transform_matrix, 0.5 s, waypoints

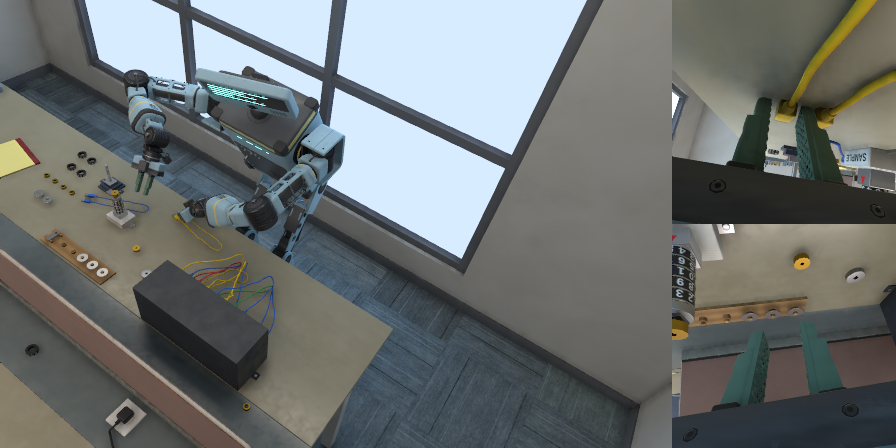R 507 -249 194, 62 14 -77, -21 98 0, 27. L 383 -184 16, -4 -72 -69, 100 -5 -1, 22. Base. Camera 1344 992 1568, -62 -30 -72, -55 83 12
right matrix: -0.751 -0.214 0.624 0.507 -0.163 0.977 0.140 -0.249 -0.640 0.003 -0.769 0.194; gripper: 0.027
left matrix: 0.030 0.999 -0.043 0.383 0.691 -0.052 -0.721 -0.184 -0.722 -0.008 -0.692 0.016; gripper: 0.022
base: 0.000 0.000 0.000

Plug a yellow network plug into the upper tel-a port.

right matrix: -0.750 -0.211 0.627 0.508 -0.162 0.977 0.136 -0.248 -0.641 0.001 -0.767 0.195
left matrix: 0.031 0.999 -0.041 0.383 0.692 -0.051 -0.720 -0.183 -0.721 -0.006 -0.693 0.015; gripper: 0.002
